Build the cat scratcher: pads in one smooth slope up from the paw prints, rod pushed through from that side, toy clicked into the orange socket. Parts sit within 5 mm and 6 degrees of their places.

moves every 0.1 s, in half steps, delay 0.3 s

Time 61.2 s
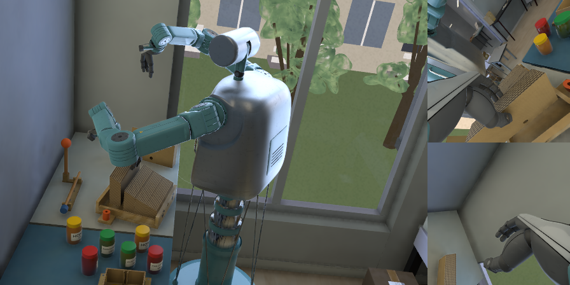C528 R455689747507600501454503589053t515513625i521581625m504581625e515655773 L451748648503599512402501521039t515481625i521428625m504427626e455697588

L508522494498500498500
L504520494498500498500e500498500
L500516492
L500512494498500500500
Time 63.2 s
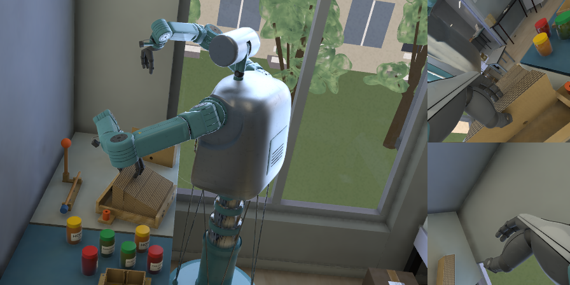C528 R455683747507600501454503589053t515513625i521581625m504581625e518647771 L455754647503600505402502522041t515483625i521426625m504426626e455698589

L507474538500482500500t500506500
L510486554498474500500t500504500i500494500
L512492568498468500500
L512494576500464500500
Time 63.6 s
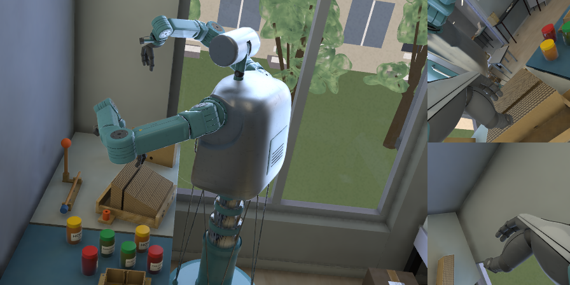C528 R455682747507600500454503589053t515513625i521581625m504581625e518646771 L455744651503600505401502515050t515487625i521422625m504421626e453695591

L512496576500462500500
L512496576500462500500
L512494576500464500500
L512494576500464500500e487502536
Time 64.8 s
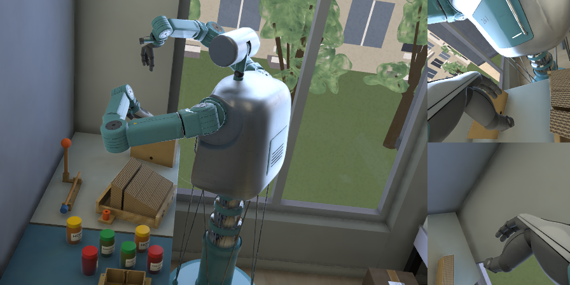C528 R455682747507600501454503589053t515513625i521581625m504581625e518647771 L463740698499600502419501441056t515489625i521418625m504417626e445699616

L512494576500464500500
L512494576500462500500e498488554
L512496576500462500500
L512496572500466500500
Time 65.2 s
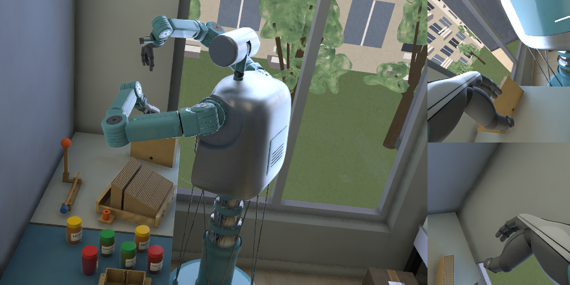C528 R455682747507600501454503589053t515513625i521581625m504581625e518647771 L466738714500600500439500421056t515489625i521418625m504417626e444700628

L512500566500468500500
L509510552500474500500
L507522536502482500500
L503532520502490500500
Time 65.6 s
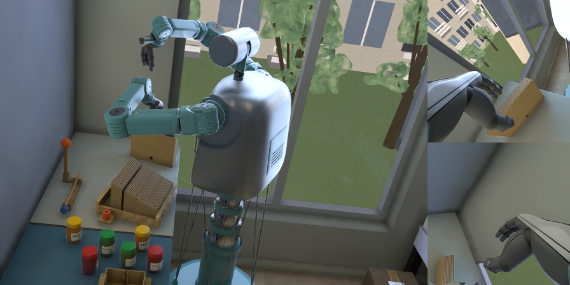C528 R455682747507600501454503589053t515513625i521581625m504581625e518647771 L469738730500600500461500408056t515489625i521418625m504417626e445698640

L500534508500494500500
L502522502
hold
L500500500
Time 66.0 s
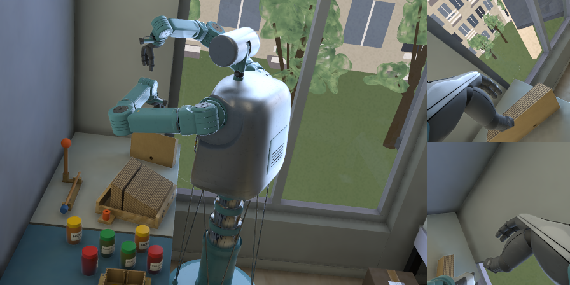C528 R455682747507600501454503589053t515513625i521581625m504581625e518647771 L470744737500600499473500404056t515489625i521418625m504417626e447701644

hold
L500502500
L500516500
L500534500
L500546500
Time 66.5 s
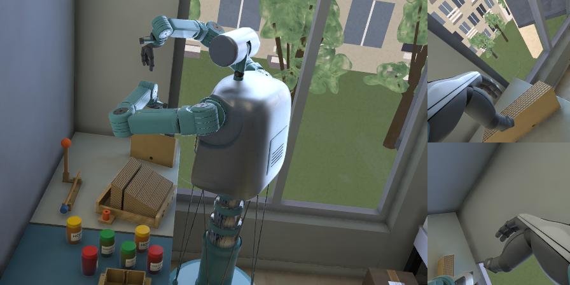C528 R455682747507600500454503589053t515513625i521581625m504581625e518647771 L470745737500600500473500404056t515489625i521418625m504417626e447701644

L500548500
L500542500
L500532500
L500518500
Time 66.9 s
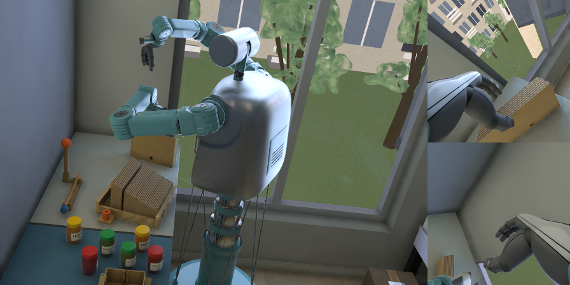C528 R455682747507600500454503589053t515513625i521581625m504581625e518647771 L470752737500600500473500404056t515489625i521418625m504417626e448706644

hold
hold
Lt500496500i500503500m500503500
Lt500494500i500505500m500506500
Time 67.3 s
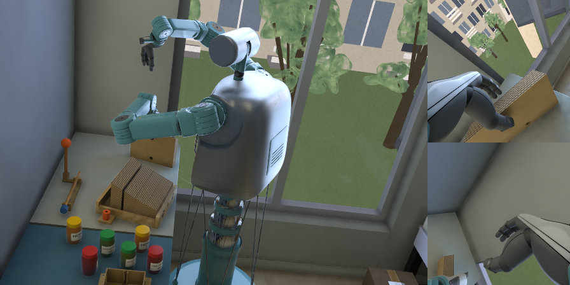C528 R455682747507600500454503589053t515513625i521581625m504581625e518647771 L470758737500600500473500404056t515489625i521418625m504417626e449708644

Li500505500
Lt500495500i500505500m500506500
Lt500496500i500505500m500506500
Lt500496500i500505500m500506500
Lt500500499i500505500m500506500
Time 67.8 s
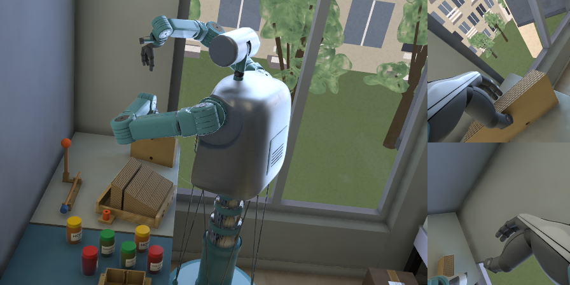C528 R455682747507600500454503589053t515513625i521581625m504581625e518647771 L470758737500600500473500404046t515484625i521423625m504423626e449708644

Li500502500m500501499
Lt500494499m500502499
Lt501489499i500503499
Lt501486498i500505499m500503499
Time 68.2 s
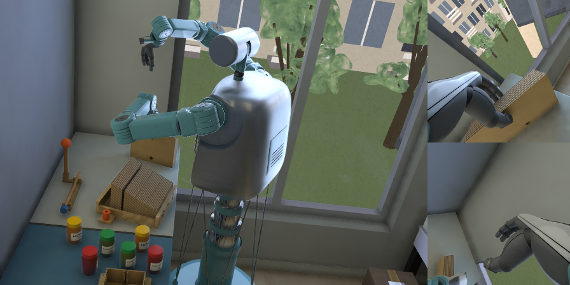C528 R455682747507600500454503589053t515513625i521581625m504581625e518647771 L470758737500600500473500404041t515484624i521428626m504428626e449708643

Li500506499m500504499
L500500500i500507499m500505499
Lt500490499
hold
L500496500
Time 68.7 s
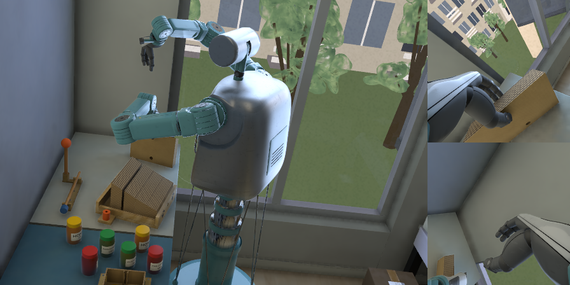C528 R455682747507600500454503589053t515513625i521581625m504581625e518647771 L470758737500600500473500404039t515481624i521427625m504427626e449708643

L500478498
L498454496500502500500e490472496
L496428490502506500500e484458492
L493410480502512500500
L487406462500518502500
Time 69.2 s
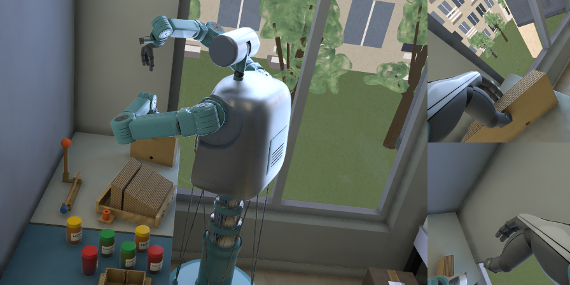C528 R455682747507600500454503589053t515513625i521581625m504581625e518646771 L470755736500600500473500404039t515482625i521428625m504428626e448705643

L481412449500526502500
L478430437500532502500
L476448429500536502500
L474460427502538502500
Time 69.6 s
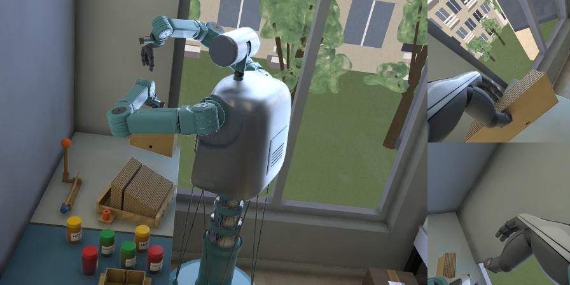C528 R455682747507600500454503589053t515513625i521581625m504581625e518646771 L468736731499600501463500407039t515482625i521428625m504428626e444696638

L474466427502538502500
L474468427500538502500
L474468427500536502500
L474468427502536502500e501484458
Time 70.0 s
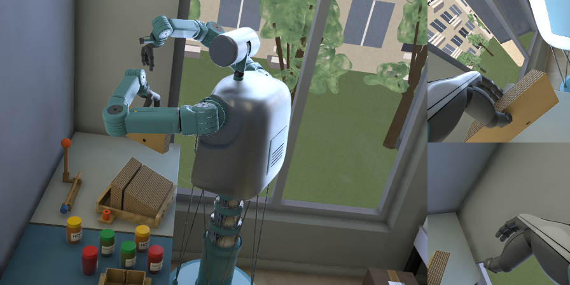C528 R455682747507600500454503589053t515513625i521581625m504581625e518647771 L462725716498600503440501420039t515482625i521428625m504428626e443693626

L474468425502538502500e503484458
L472468427502538500500e503484466
L472468427502536500500
L474468427502536502500
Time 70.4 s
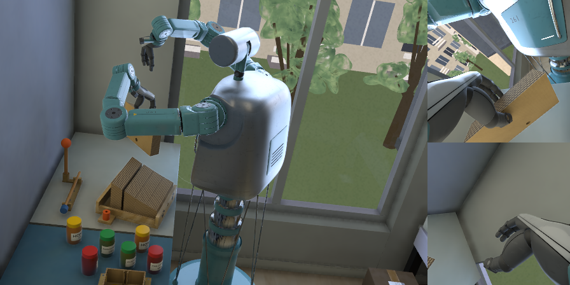C528 R455682747507600500454503589053t515513625i521581625m504581625e518646771 L457718700497600505421501439039t515482625i521428625m504428626e443690617

L472468427502538502500
L472468427500538500500
L472468427500536500500e503482480
L472468427502536500500e505468472
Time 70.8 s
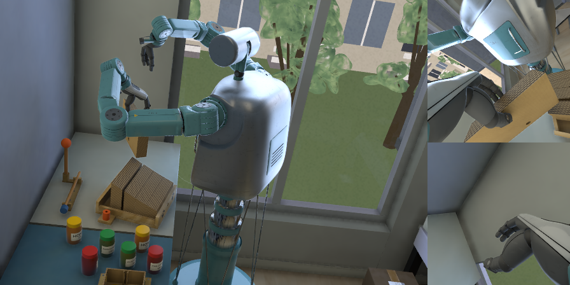C528 R455682747507600500454503589053t515513625i521581625m504581625e518646771 L451711685498600509407501462039t515482625i521428625m504428626e444687610

L474470427502538500500e507460470
L474476427502538500500e509458470
L474484431502536500500e515446464
L476504439502530500500e517450464
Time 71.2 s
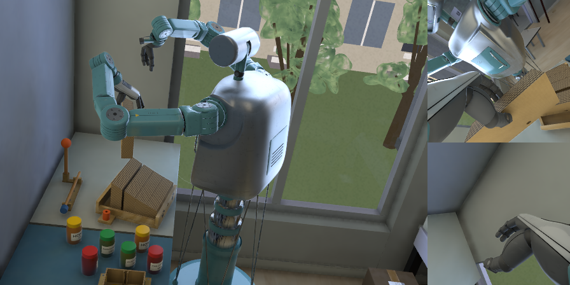C528 R455682747507600500454503589053t515513625i521581625m504581625e518647771 L446705669500599511401502489039t515482625i521428625m504428626e446681605

L481524451500524500500e513466474
L487544464500518500500e509492480
L491558476500512500500
L494580484500508500500
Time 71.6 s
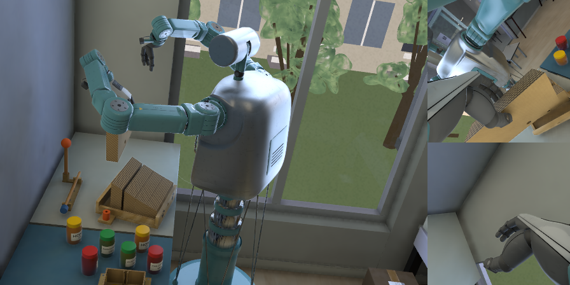C528 R455682747507600500454503589053t515513625i521581625m504581625e518647771 L440704654504599512401502515039t515482625i521428625m504428626e448672598

L496596492
L498600498
L500592500e502528496
L502570500e502518498
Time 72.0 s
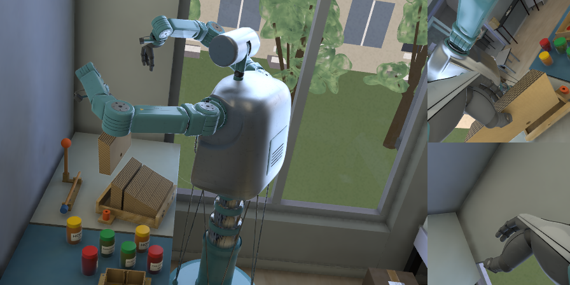C528 R455682747507600500454503589053t515513625i521581625m504581625e518646771 L439721650505599512402502522039t515482625i521428625m504428626e449678595

L502544500
L500522500
hold
hold
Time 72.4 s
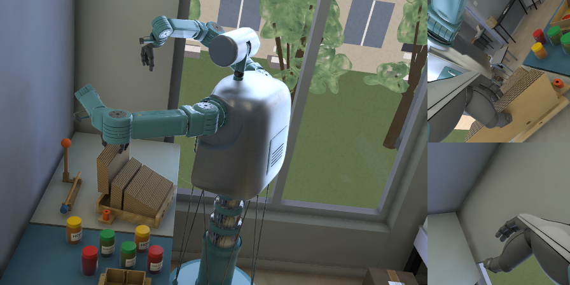C528 R455682747507600500454503589053t515513625i521581625m504581625e518646771 L439736650505599512402502522039t515482625i521428625m504428626e449683595

hold
hold
hold
L508502498498500502500
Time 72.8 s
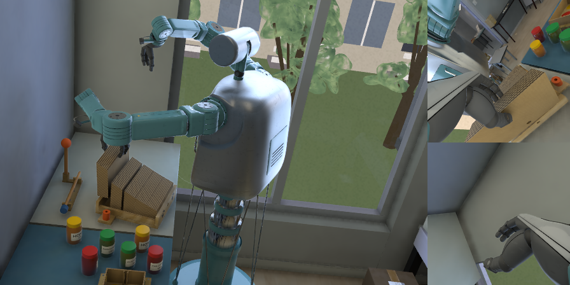C528 R455682747507600500454503589053t515513625i521581625m504581625e518646771 L439738650505599512402502522039t515482625i521428625m504428626e449683595

L516506498
L520508497496500502500
L520504497
L514502498
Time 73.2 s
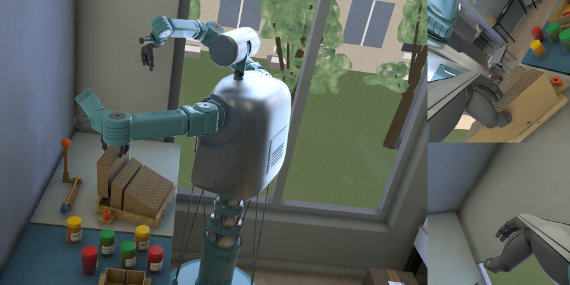C528 R455682747507600500454503589053t515513625i521581625m504581625e518646771 L440738650504599511402501522039t515482625i521428625m504428626e450683594

L510500498
L508500498
L508498498
hold
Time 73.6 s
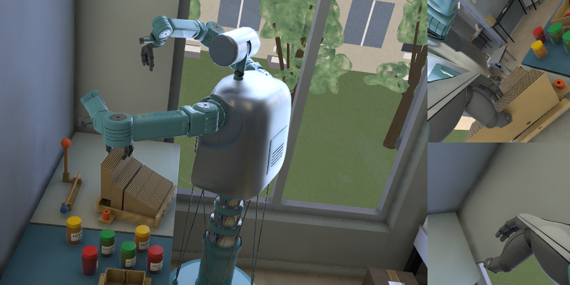C528 R455682747507600500454503589053t515513625i521581625m504581625e518646771 L443739649503599510402501522039t515482625i521428625m504428626e451683593

hold
hold
L498502500500500498500
L496506500500500496500
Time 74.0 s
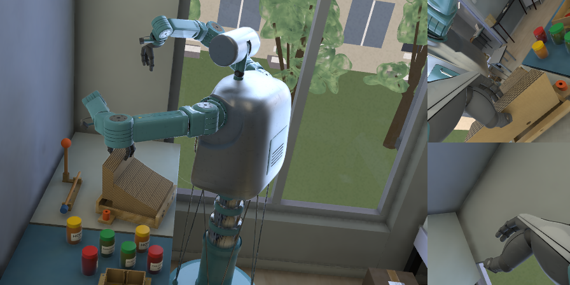C528 R455682747507600500454503589053t515513625i521581625m504581625e518646771 L444739649503599510402501521039t515482625i521428625m504428626e451683592

L496514500
L496520500
L498524500
L498526500
L498526498
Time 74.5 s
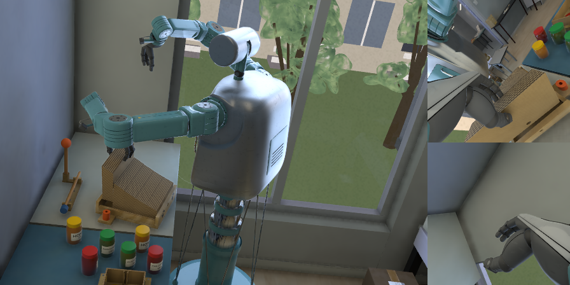C528 R455682747507600500454503589053t515513625i521581625m504581625e518646771 L444742649505599510402503522039t515482625i521428625m504428626e450685593

L500522494
L500518492
L498514492
L498512496498498500500
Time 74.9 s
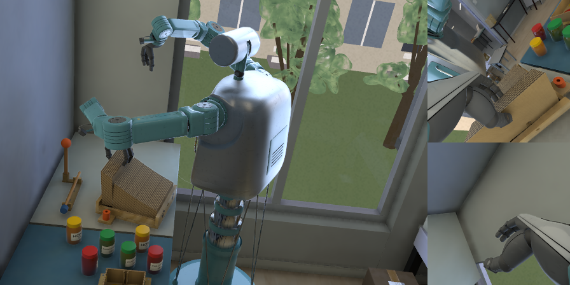C528 R455682747507600500454503589053t515513625i521581625m504581625e518646771 L443747649505599510402503522039t515482625i521428625m504428626e450687593

L500508502
L502506506496500502500
L502504508494500502500
L502504508494500500500
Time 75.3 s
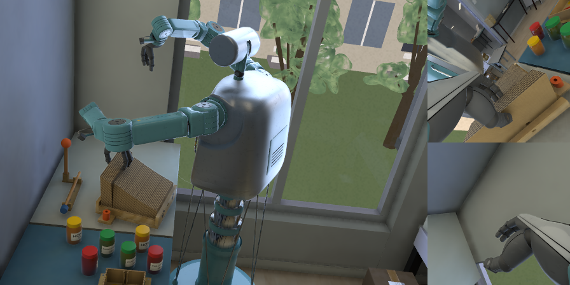C528 R455682747507600500454503589053t515513625i521581625m504581625e518646771 L443750648505599509402503521039t515482625i521428625m504428626e451688593

L500504506496500500500e494494510
hold
hold
hold
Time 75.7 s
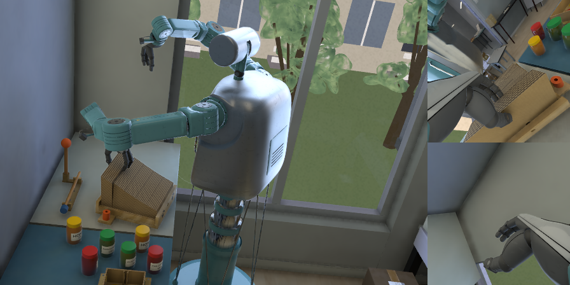C528 R455682747507600500454503589053t515513625i521581625m504581625e518646771 L443751649504600505402503521039t515482625i521428625m504428626e449688596

L502500500t500494499i500503499m500502499
Lt499500500i500501500m500501500
L500500500t500501500i500499500m500499500
Lt500502500i500498500m500498500
Lt500502500i500497500m500497500
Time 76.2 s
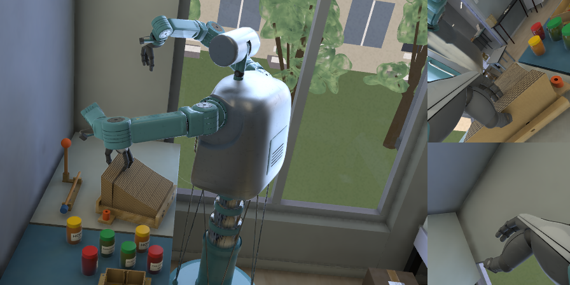C528 R455682747507600500454503589053t515513625i521581625m504581625e518646771 L443752649504600505402503521040t515482625i521427625m504427626e449688596

Lt500503500i500495500m500495500
Lt500504500i500494500m500493500
Lm500495500
Lt500501500
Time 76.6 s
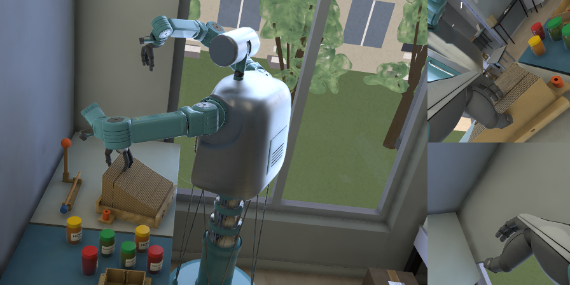C528 R455682747507600500454503589053t515513625i521581625m504581625e518646771 L443751649504600505402503521045t515485625i521424625m504424626e449688596

hold
L500488500
L500466500
L498444500t500493500i500506500m500507500
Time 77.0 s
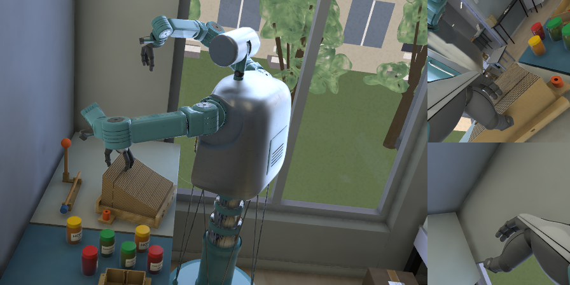C528 R455682747507600500454503589053t515513625i521581625m504581625e518646771 L443751649504600505402503521052t515487625i521420625m504419626e449688596

L496426498t500488500i500511500m500512500
L488430496500498504500t500488500i500512500m500512500
L476450493498496506500t501495499i500503500m501502499
L456480489498492510500i500501500m500503499
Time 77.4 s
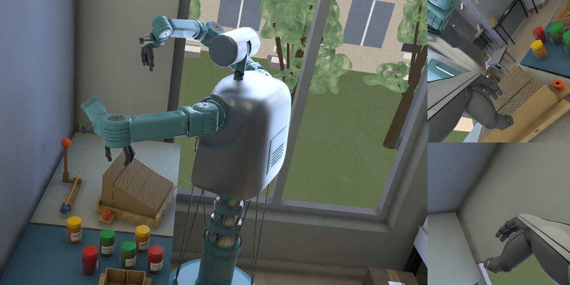C528 R455682747507600500454503589053t515513625i521581625m504581625e518646771 L443739649503600505402502521037t515480625i521427625m504427626e450684595

L436506486500488516500t500501500i500501500
L421528482499486520500t500496499i500505499m500504499e498498504
L413540478499486522500t500500501i500502500m500501500e494500510
L411550478499486522500t500499500
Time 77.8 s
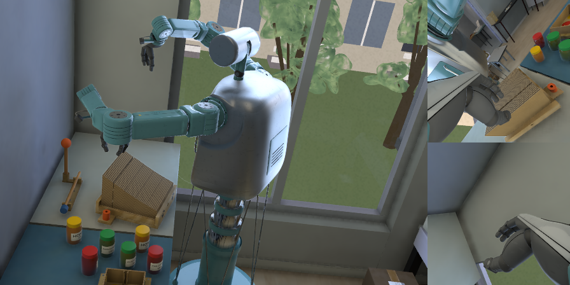C528 R455682747507600500454503589053t515513625i521581625m504581625e518646771 L431736646494600505401493514031t515477624i521431625m504431625e450682594

L413558478497484522500t500497500i500502500m500501500
L421568480497486520500t500499500i500501500m500499500
L434580484497488518500t500495499i500503499m500501500
L450590489496492514500t499500500i500499500
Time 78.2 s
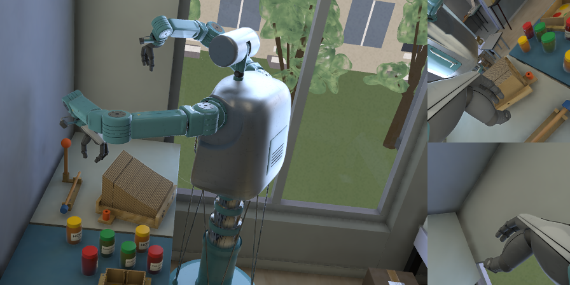C528 R455682747507600500454503589053t515513625i521581625m504581625e518647771 L415745642480598502402480504027t515475624i521433625m504432625e448683597

L466596493498494510500
L480584495500496508500t500502501e497530524
L490562496
L496534500
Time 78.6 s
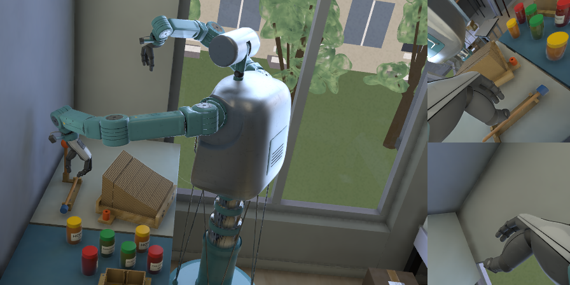C528 R455682747507600500454503589053t515513625i521581625m504581625e518647771 L403766639471596498404471498025t515473624i521433625m504433625e447691604

L500516500
hold
hold
hold
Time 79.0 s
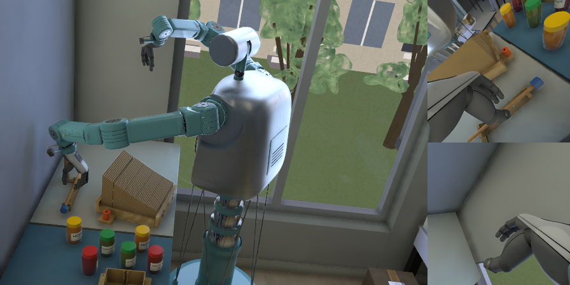C528 R455682747507600500454503589053t515513625i521581625m504581625e518646771 L401772639469595499405469497026t515474625i521433625m504433625e446694607

L500512500
L500528500
L500538502
L500540500
L500534500
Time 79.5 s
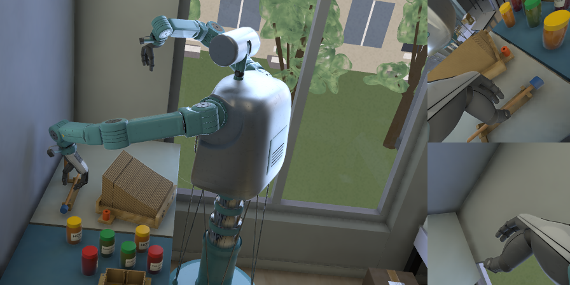C528 R455682747507600500454503589053t515513625i521581625m504581625e518646771 L402775639469595499405469497026t515474625i521433625m504433625e447696607

L500524500
L500514500
hold
L500500500
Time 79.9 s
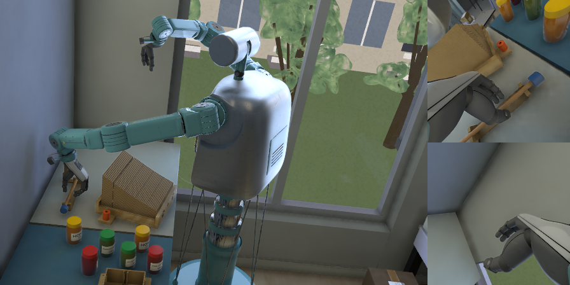C528 R455682747507600500454503589053t515513625i521581625m504581625e518646771 L401781639469595499405469497026t515474625i521433625m504433625e447700610

Lt500495499i500502500m500502500
Lt500493499i500504500m500504500
hold
Lt500496500i500504500m500504500
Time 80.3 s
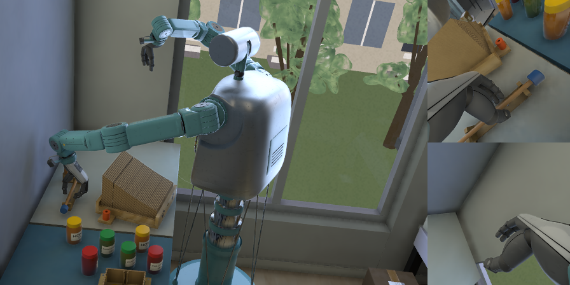C528 R455682747507600500454503589053t515513625i521581625m504581625e518646771 L402783639469595499405469497025t515474625i521433625m504433625e447700611

Lt500497500i500504500m500504500
Li500504500m500504500
Lt500497500i500505500m500504500
Lt500497500i500505500m500504500
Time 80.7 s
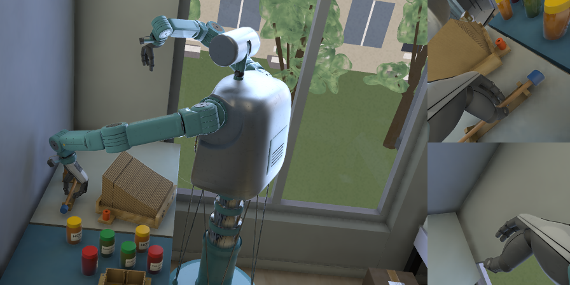C528 R455682747507600500454503589053t515513625i521581625m504581625e518646771 L402783639469595499405469497013t515467624i521439625m504439625e447700611

Lt500497500i500505500m500504500
Lt500501500m500505500
Lt500498499i499502499m500500499
Lt500495498i499502498m500500499
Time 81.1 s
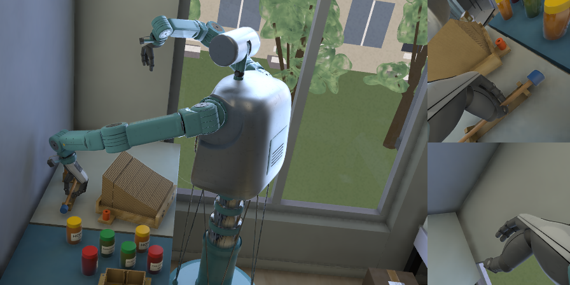C528 R455682747507600500454503589053t515513625i521581625m504581625e518646771 L402783639469595499405469497007t515465624i522443626m504443626e447700611

hold
Lt500495499i500503499m500502500
hold
hold
hold
